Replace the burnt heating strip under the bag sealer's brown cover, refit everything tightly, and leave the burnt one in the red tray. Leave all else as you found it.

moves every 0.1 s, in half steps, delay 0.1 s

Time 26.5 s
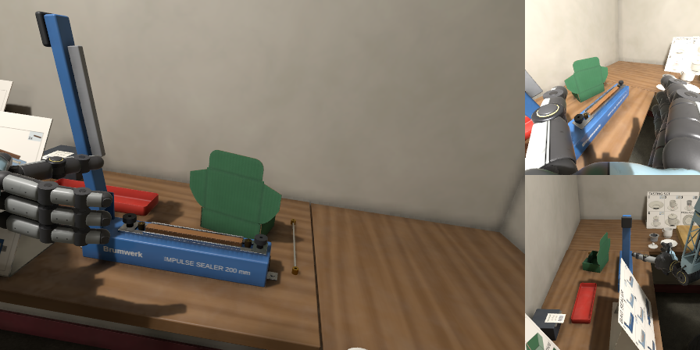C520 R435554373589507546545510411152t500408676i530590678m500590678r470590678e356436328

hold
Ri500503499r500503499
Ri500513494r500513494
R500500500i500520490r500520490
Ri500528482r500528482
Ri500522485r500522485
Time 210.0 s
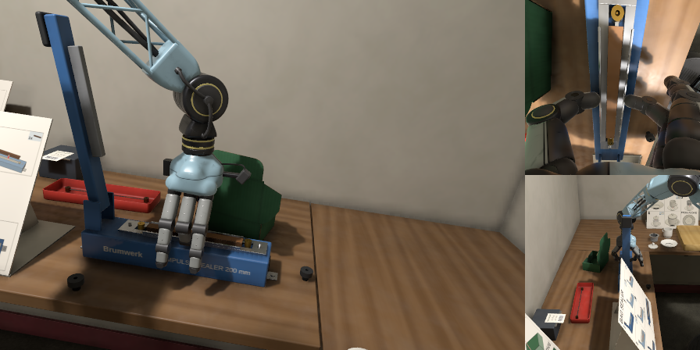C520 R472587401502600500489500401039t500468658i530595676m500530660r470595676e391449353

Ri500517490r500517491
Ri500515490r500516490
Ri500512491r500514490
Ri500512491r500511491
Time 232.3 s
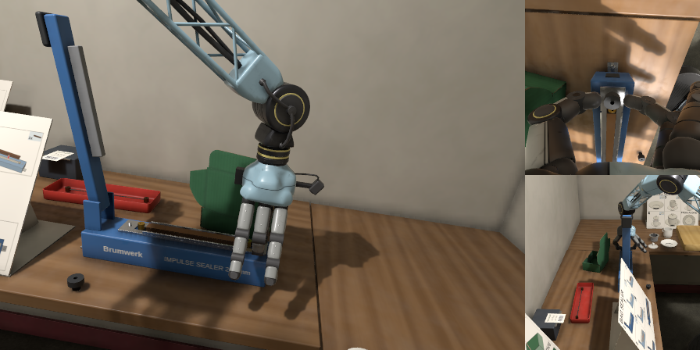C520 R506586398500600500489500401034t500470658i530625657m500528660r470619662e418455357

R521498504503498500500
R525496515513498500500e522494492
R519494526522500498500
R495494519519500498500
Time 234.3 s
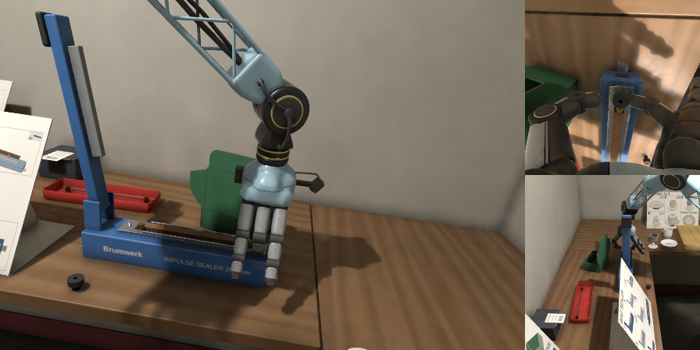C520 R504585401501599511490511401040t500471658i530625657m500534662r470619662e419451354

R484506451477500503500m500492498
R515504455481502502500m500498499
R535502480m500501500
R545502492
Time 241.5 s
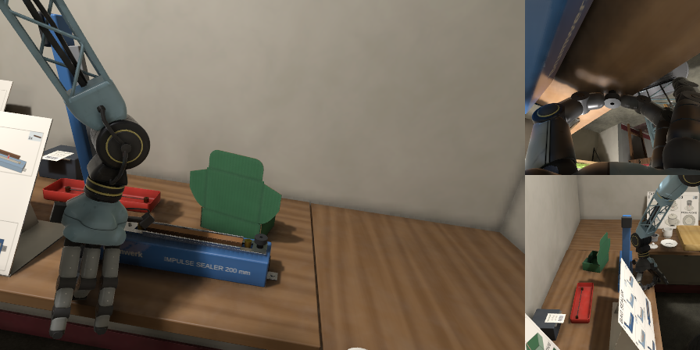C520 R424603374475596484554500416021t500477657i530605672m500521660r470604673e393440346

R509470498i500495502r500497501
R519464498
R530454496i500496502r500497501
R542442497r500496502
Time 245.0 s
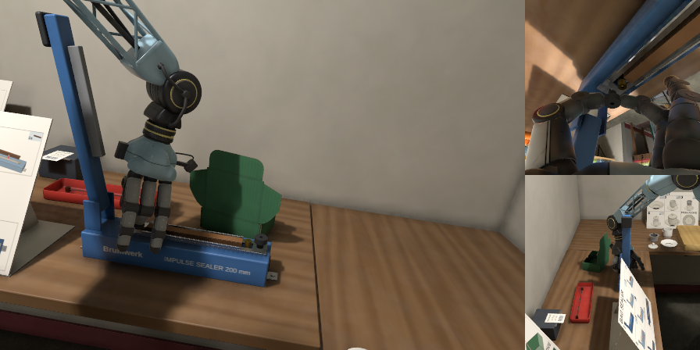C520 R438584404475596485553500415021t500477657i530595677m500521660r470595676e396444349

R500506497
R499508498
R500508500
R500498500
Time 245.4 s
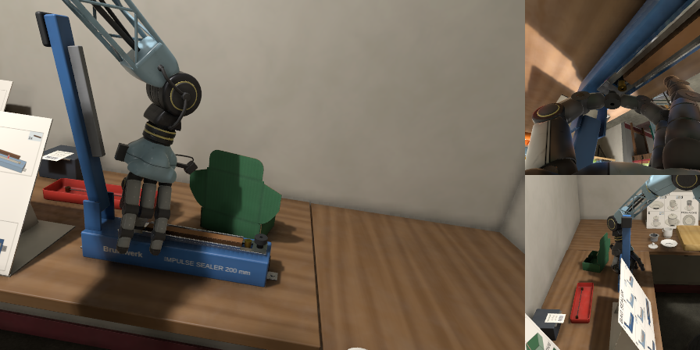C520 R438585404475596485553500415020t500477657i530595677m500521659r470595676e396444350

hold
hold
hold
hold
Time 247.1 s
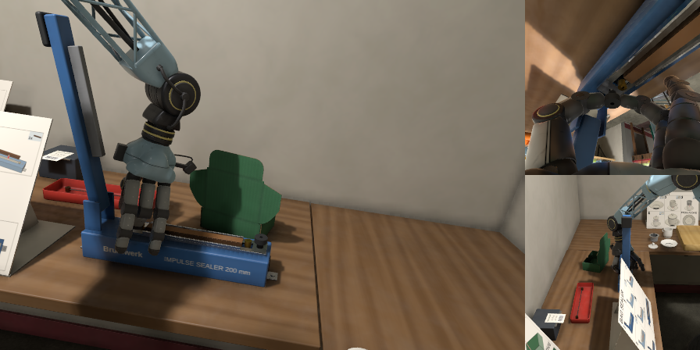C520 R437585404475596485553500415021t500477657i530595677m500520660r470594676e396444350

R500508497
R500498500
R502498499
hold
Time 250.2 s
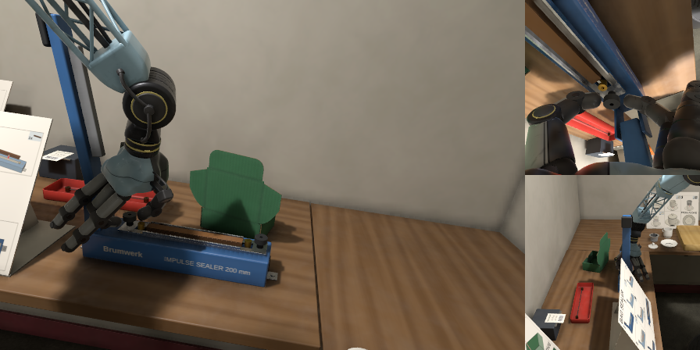C520 R437585405478596519432500426034t500470658i530622659m500528660r470622659e387438342

R501498502500432500500i500502498e524514517
R501498502500420500500
R501500502501432502500i500503498
R502500499500454503500i500503497
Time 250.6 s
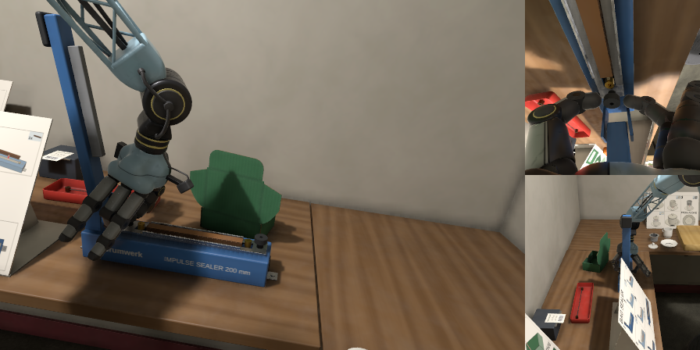C520 R437585405472596507475500403034t500470658i530622659m500528660r470625657e392440345

R502500499498478501500i500502498
hold
hold
hold
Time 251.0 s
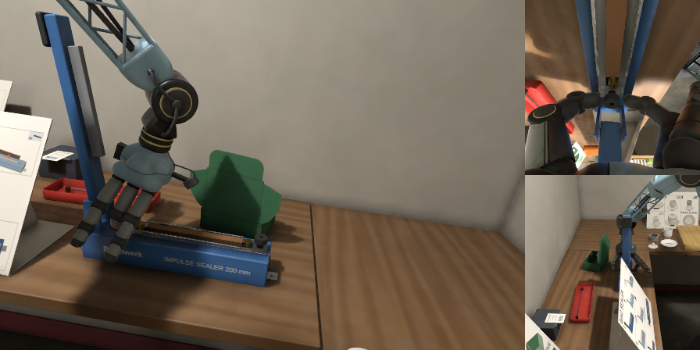C520 R437585404471596502490499401034t500470658i530625657m500528660r470625657e394441347

hold
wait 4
R511500501503500500500
R522500505
R527500517
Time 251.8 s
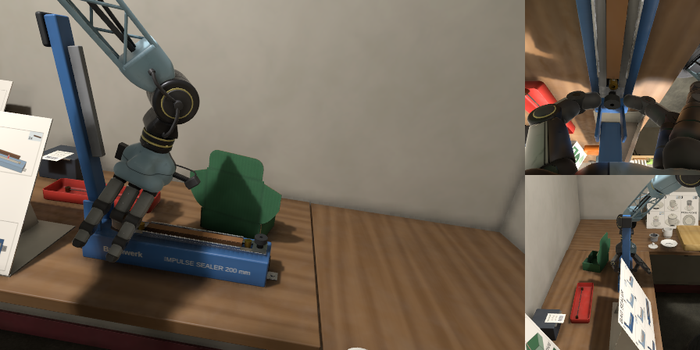C520 R438585405471596503489500401034t500470658i530625657m500528660r470624657e395441347

R518500529
R494500521
R469500510m500499500e476500499
R451500506
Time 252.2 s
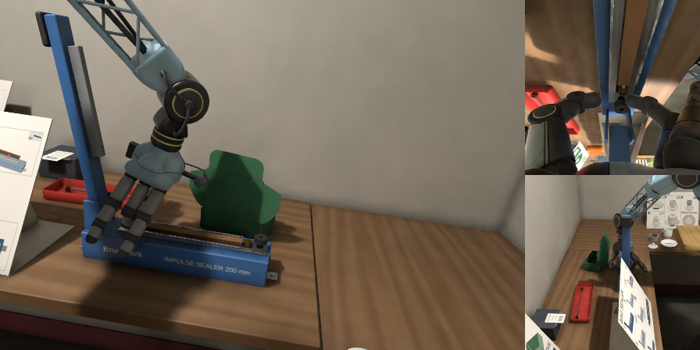C520 R441585408471596503489500401039t500470658i530625657m500532661r470624657e397443349

R449502508m500493499
R465500479m500490498
R486500447m500491498
R512498454m500497499
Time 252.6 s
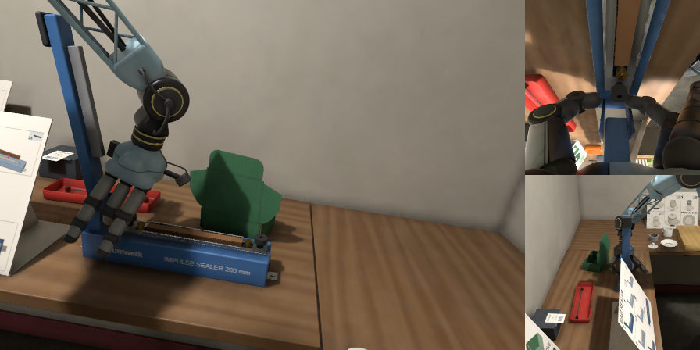C520 R432585406471596503489500401034t500470658i530625657m500527660r470624657e391441347

R533500481m500501500
R546502493
R551500493t500503499
R535502521t500505498
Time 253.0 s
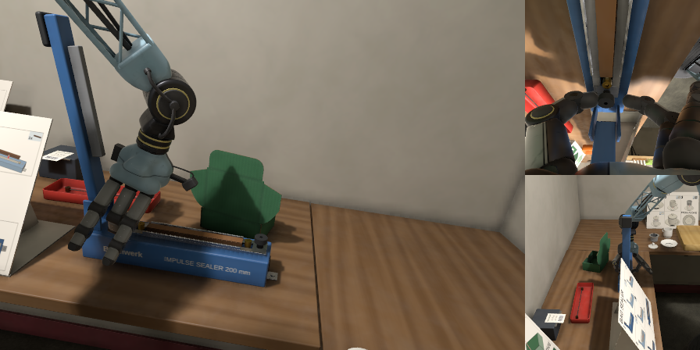C520 R438585402471596504490501401037t500466659i530625657m500527660r470624657e394439345

R514502553t500505498
R485502545t500502499
R467500516e476504502
R452500508t500499501
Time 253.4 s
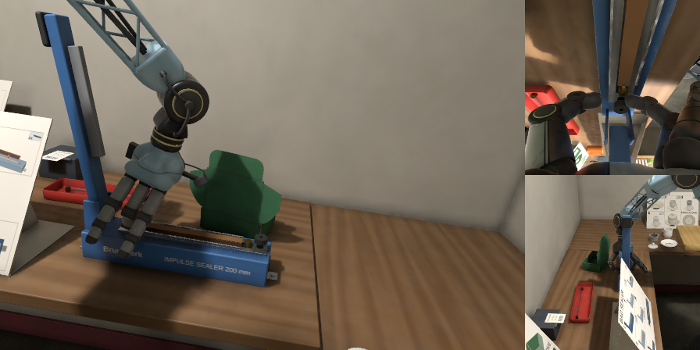C520 R441585408471596503489500401038t500471657i530625657m500532660r470624657e397443349

R448502509m500494499
R464500481m500491498
R486500447m500491498
R513498453m500497500
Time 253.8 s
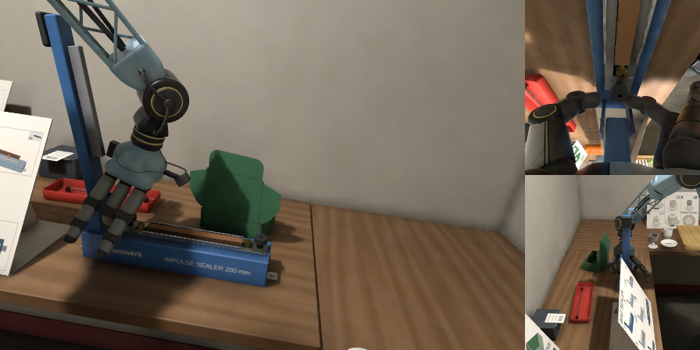C520 R432585406471596503489500401034t500470658i530625657m500527660r470624657e391441347

R533500481m500501501
R547502495
R551500493t500503498m500502500
R536500520t500505498
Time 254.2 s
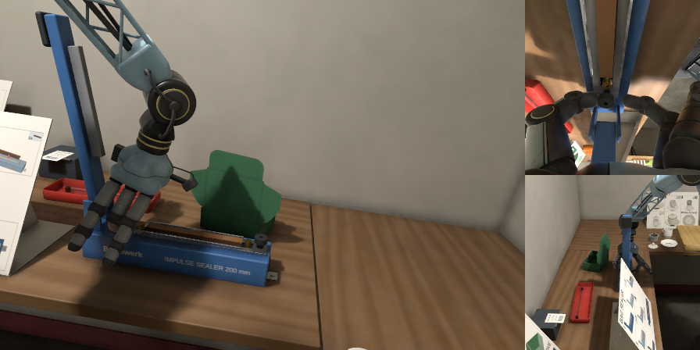C520 R439585402471596504490501401037t500466659i530625657m500527660r470624657e394439345

R514502553t500505498
R487502547t500502500e487522519
R465500518
R451498506
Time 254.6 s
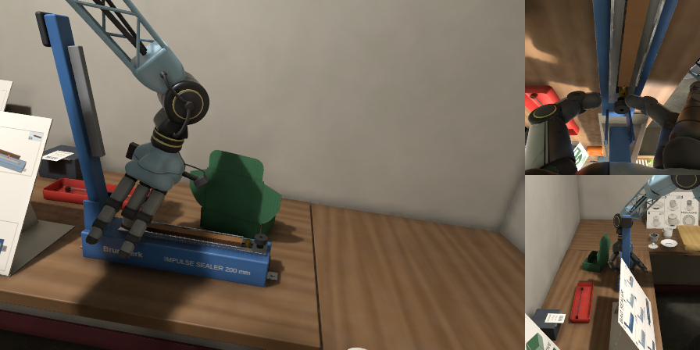C520 R441585408471596503489500401038t500471658i530625657m500532661r470624657e396444349

R447502507t500499500m500493499
R464502481m500491498
R487500446m500491498
R515496452m500498499
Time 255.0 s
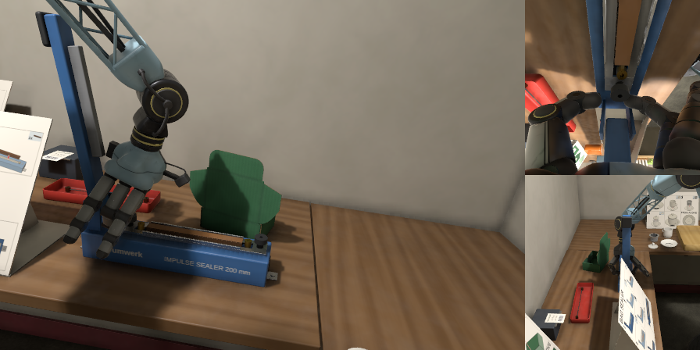C520 R432586406471596503489500401034t500470658i530625657m500527660r470624657e391442347

R533498481m500501500
R547502495t500502499
R551502493t500504499
R536500520
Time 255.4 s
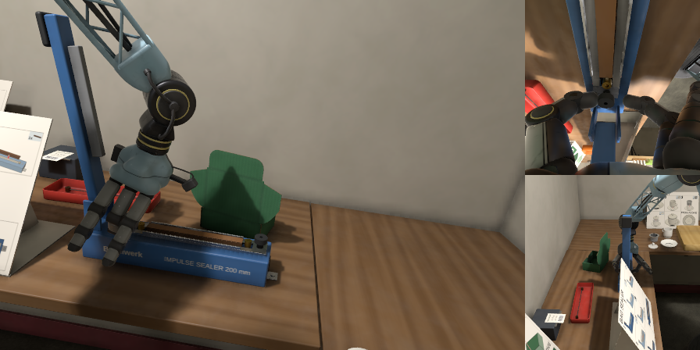C520 R439585402471596504490501401038t500466659i530625657m500527660r470624657e394439345

R514500553t500506498e503530529
R487502547t500502499
R465502518
R451500506t500499500
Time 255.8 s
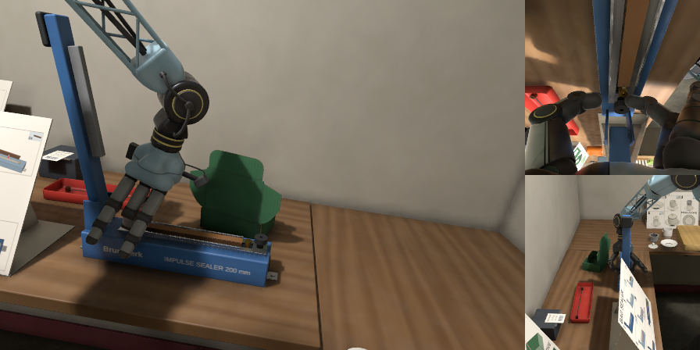C520 R441586408471596503489500401037t500471657i530625657m500532660r470624657e396444349

R448502509m500494499
R462502482m500491499
R486500447m500492498
R515498452m500498500
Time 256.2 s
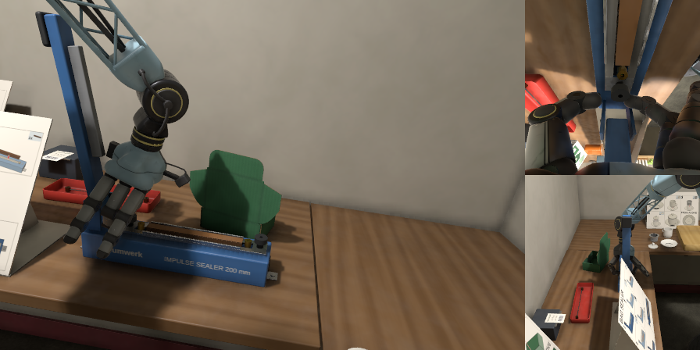C520 R432586406471596503489500401034t500471657i530625657m500527660r470624657e392442347

R535498480m500501500
R549502494t500501500
R548500489t500503499
R514502504t500505499e500510510
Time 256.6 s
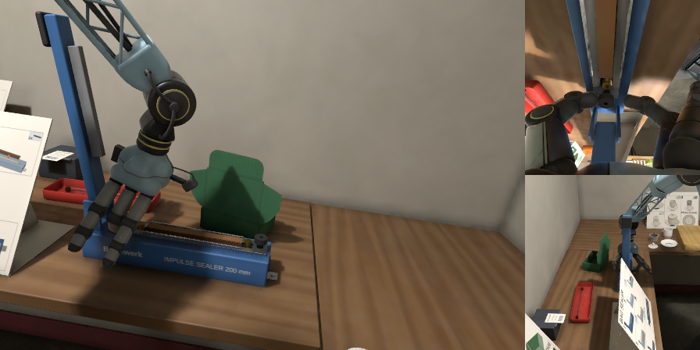C520 R439586402471596504490501401038t500466659i530625657m500527660r470624657e395439345

R480500524t500505498
R475500523t500504499
hold
R500500500t500500501
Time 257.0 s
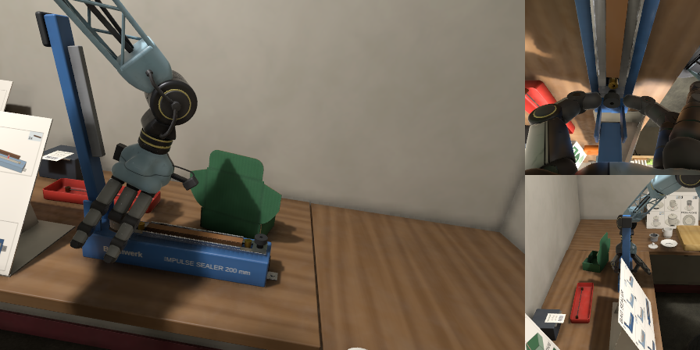C520 R437586405471596503489500401033t500471657i530625657m500527660r470624657e394441347

Rt500499500
hold
Rt500499500
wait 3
R514500501
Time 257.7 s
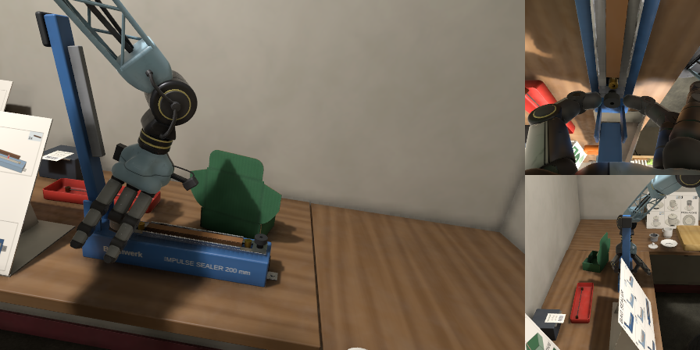C520 R437586405471596504489500401033t500471658i530625657m500527660r470624657e394441347

R525500505
R527500517
R518498529
R494500521
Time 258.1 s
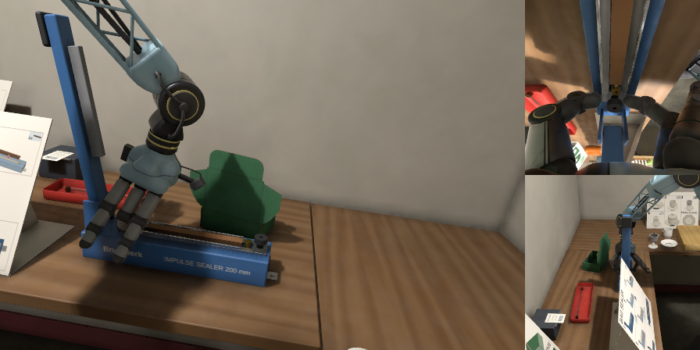C520 R441586406471596504489500401034t500471658i530625657m500527660r470624657e396443348

R471500508
R451500506500500500500m500496499
R447502507m500493499
R464502481m500490498
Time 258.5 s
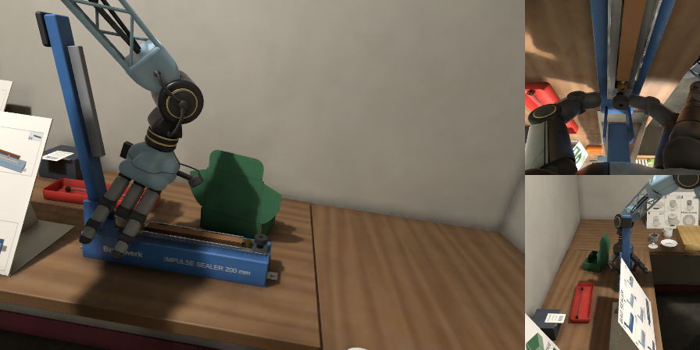C520 R437585408471596503490500401041t500471658i530625657m500535661r470624657e394443348

R486500447m500491498
R513498453m500498499e503484485
R533500481m500501500e511502504
R547502495
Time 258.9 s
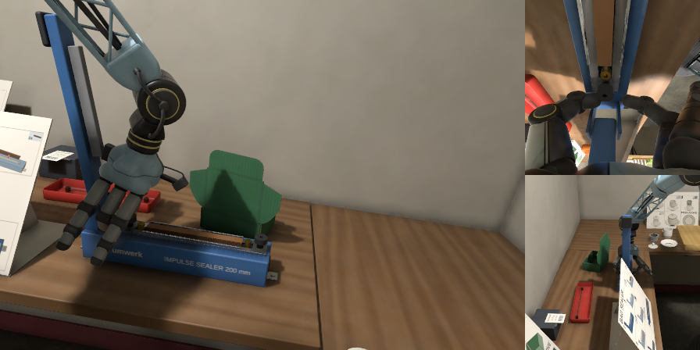C520 R433585402471596504489501401033t500469659i530625657m500525659r470624657e392439345

R551500493t500503499m500502501
R536502520t500505498
R514502553t500505498
R485502545t500502499
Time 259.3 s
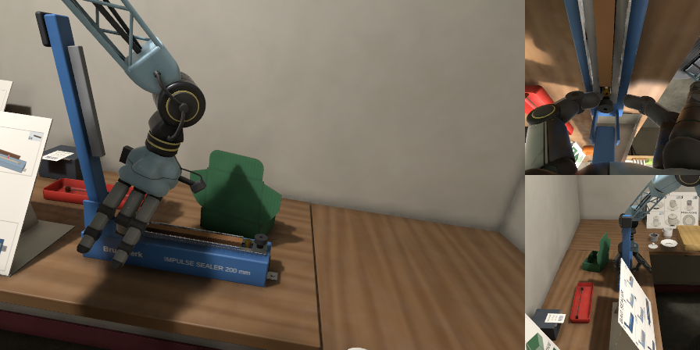C520 R442586403471596503489500401035t500469658i530625657m500527660r470624657e396442347

R465500518t500500501
R451498506t500499500
R448502509m500494498
R464502481m500490497
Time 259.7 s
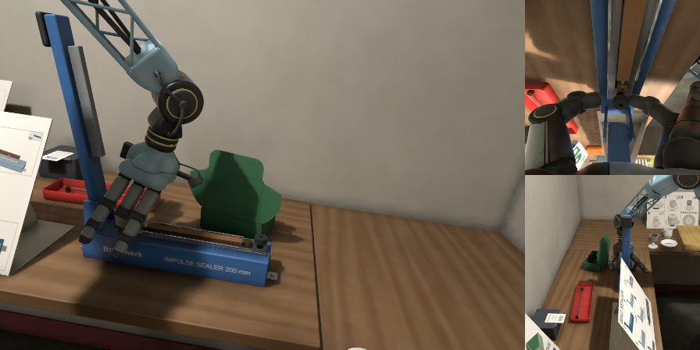C520 R437586408471596503490500401041t500471658i530625657m500535662r470624657e394443348

R486500447m500491497
R515498452m500497500e503484485
R535498480m500501501
R546502493t500501500
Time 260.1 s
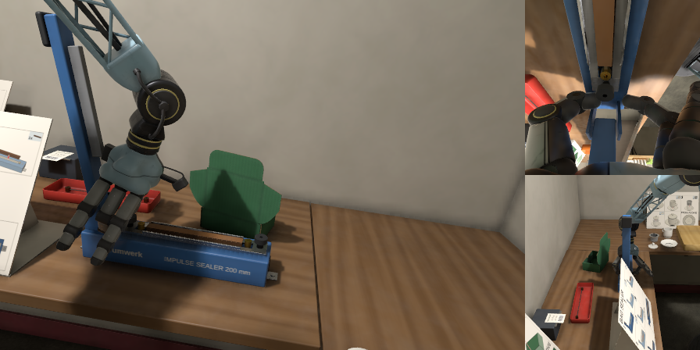C520 R433586402471596504489501401033t500469658i530625657m500525659r470624657e392439345

R551502493t500503499
R535502521t500505499
R514502553t500505499
R485502545t500502500
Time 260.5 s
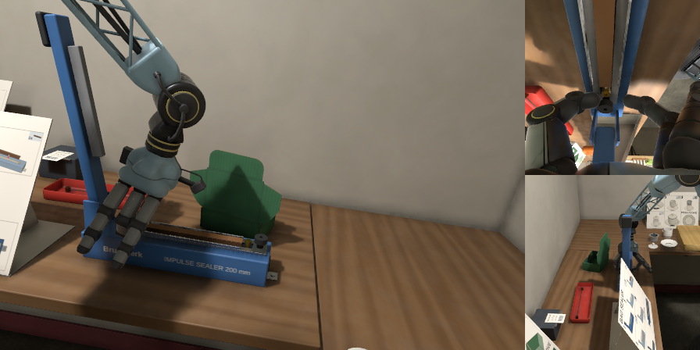C520 R442586403471596503489500401035t500469658i530625657m500527660r470624657e396442347

R465500518
R452498508t500499500
R449502508m500494499
R464502481m500490498
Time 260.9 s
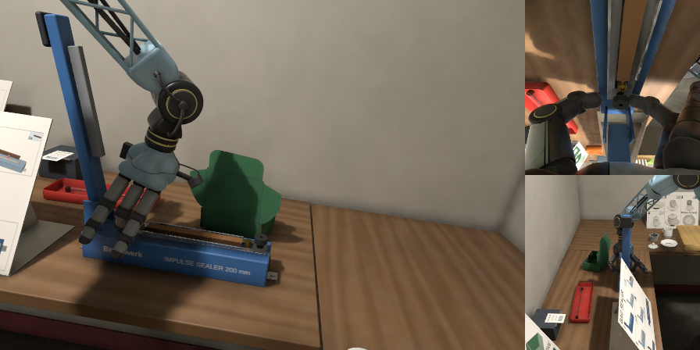C520 R437586408471596503490500401041t500471658i530625657m500535662r470624657e394443349

R486500447m500491497e485476476
R513496453m500497499
R533500481m500501500
R546502493
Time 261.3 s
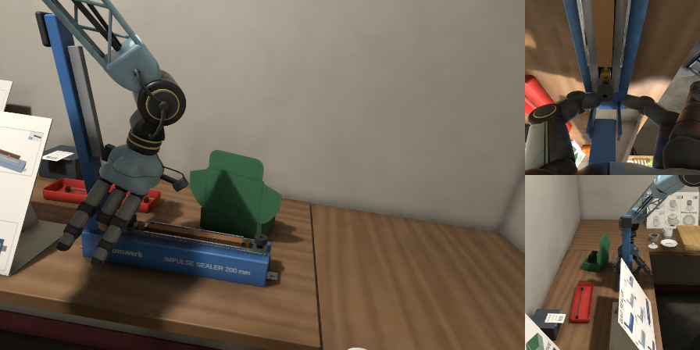C520 R433586402471596504489501401033t500469658i530625657m500525659r470624657e392440345

R546502491t500503499
R515502503t500505498
R482502522500498500500t500506498
R478500523500478500500
